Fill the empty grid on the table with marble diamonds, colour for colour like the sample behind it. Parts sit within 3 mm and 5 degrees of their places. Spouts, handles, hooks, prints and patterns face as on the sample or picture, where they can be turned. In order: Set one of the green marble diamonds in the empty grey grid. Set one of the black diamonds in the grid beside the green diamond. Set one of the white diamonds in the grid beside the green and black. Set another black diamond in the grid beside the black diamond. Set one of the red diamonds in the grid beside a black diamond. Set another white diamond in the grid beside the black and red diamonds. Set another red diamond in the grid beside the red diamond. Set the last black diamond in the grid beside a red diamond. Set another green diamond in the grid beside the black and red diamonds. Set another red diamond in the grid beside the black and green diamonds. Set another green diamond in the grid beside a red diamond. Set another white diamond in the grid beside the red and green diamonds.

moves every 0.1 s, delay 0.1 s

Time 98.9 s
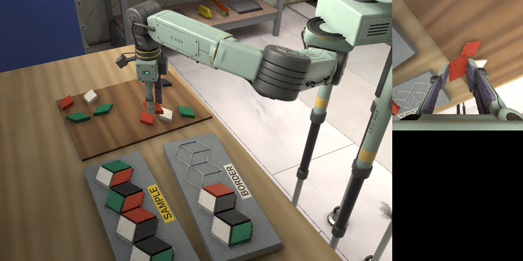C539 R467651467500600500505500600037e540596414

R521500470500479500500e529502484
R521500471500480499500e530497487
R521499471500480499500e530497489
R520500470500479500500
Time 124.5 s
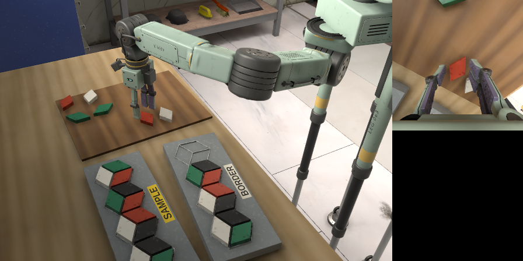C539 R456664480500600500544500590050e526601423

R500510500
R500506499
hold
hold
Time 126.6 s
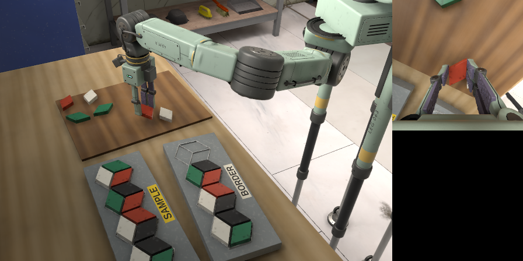C539 R458660478500600500552500585037e529600422

R522485476499519499500
R524490474500519499500
R526493473500519499500
R526496473500519500500
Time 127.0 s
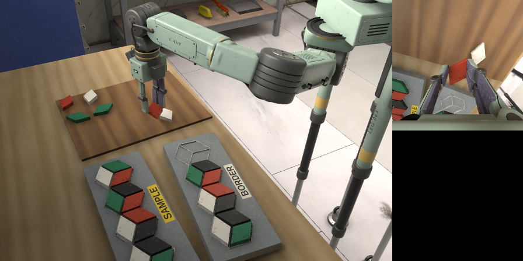C539 R466653469500600500572500569037e538598415

R525498474500519500500
R525499473500519499500
R526500472500519499500
R525500473500518499500
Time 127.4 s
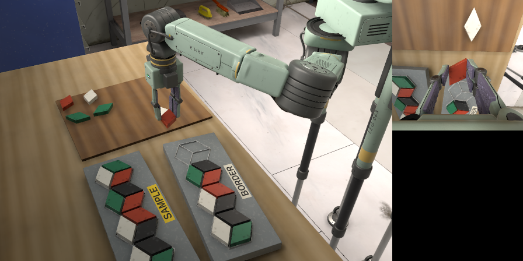C539 R477651458499600500589500546037e551601407

R526501473499519500500
R525503473499519500500
R525504473500519499500
R524506475500519499500e530509492
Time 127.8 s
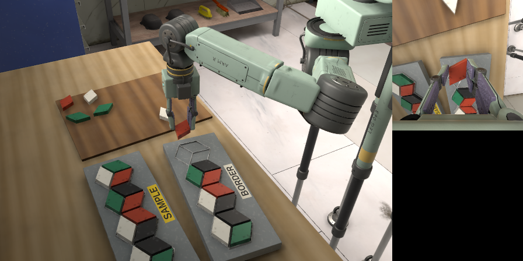C539 R488652447499600500598501521037e565606401

R522507477500519500500e531499496
R518510481500517500500e528498497
R513512485500515499500
R508512491500512499500
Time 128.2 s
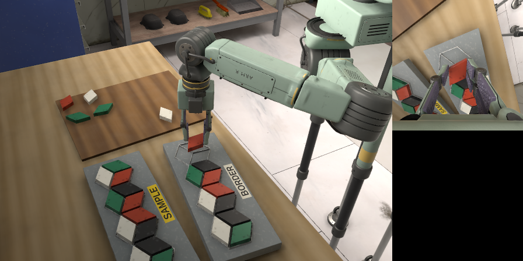C539 R497655437499600500600501495037e578607398

R503509496499508500500
hold
R500501500500501500500
hold
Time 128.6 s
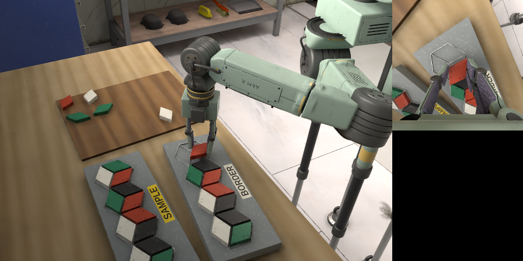C539 R499659435500600500598500482037e580610397

hold
R500503500
R500506500
R500508500
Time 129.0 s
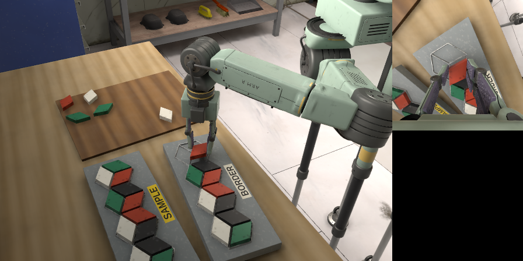C539 R499659435500600500598500482037e580611397

R500508500
R500507500
R500505500
R500503500
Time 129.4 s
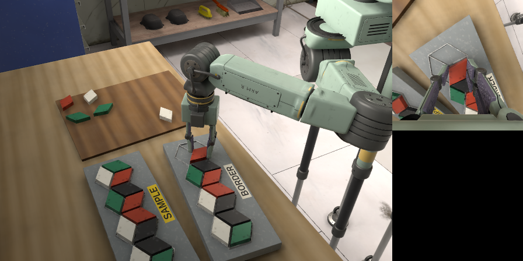C539 R499662435500600500598500482037e580612397

R500502500
hold
hold
R500501500500501500513
hold
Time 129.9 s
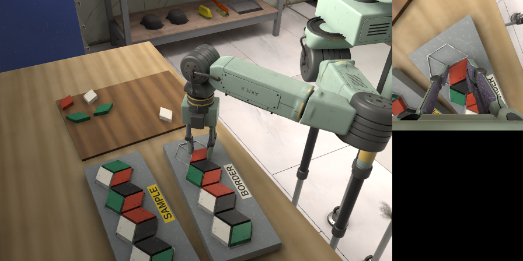C539 R499663435500600500598500482037e580613397

hold
hold
hold
hold
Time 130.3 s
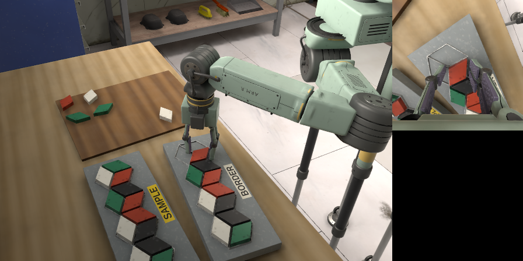C539 R499664435500600500598500481050e580613397

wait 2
R500494500500502500500
R499487502500505500500
R491479507500509500500
R482476514500512500500
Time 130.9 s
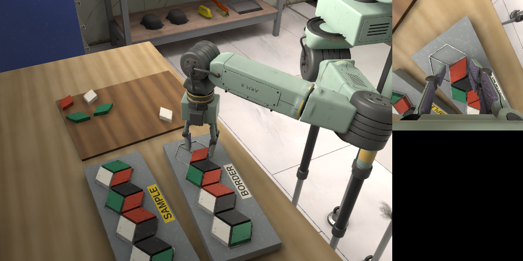C539 R499660435500600500597500477050e580612397

R470478522500514500500
R461485529500515500500
R455491533500516500500
R453496535500516500500
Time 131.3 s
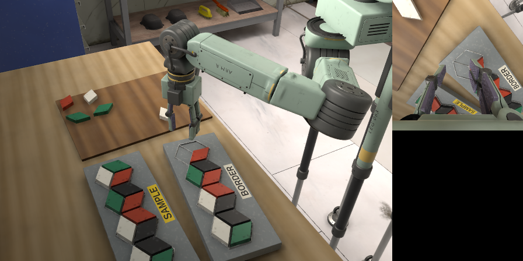C539 R485652445500600500591500458050e566607400

R454498535500516501500
R453499535500516501500
R454500534500515501500
R452501536500515501500
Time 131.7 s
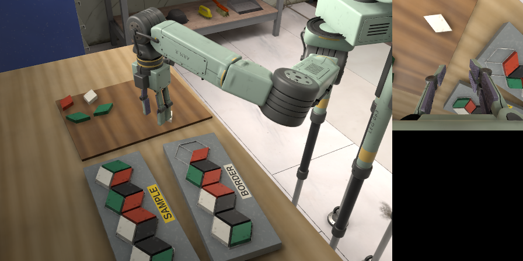C539 R466651459501600500579499438050e543606409

R453501535500515501500
R454501534500516501500
R453502535500516501500
R453504535500516501500
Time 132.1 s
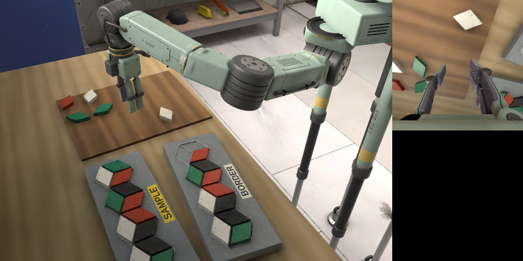C539 R447651474501600500563499422050e523607423

R456508532500515501500
R459512530500515502500
R467518524500514502500
R475521517500513501500
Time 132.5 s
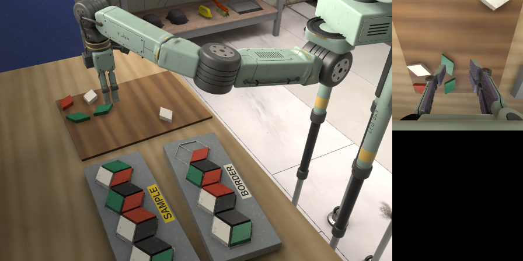C539 R429655487501600500544500410050e508609442

R485520508500509501500
R493515503500506501500
R499508500
hold
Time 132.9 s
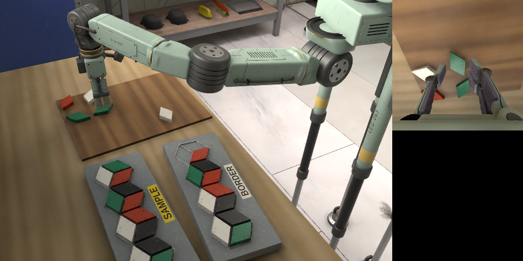C539 R424662490501600500533500406050e503613450

hold
hold
R499505500
R499510500
R500513500
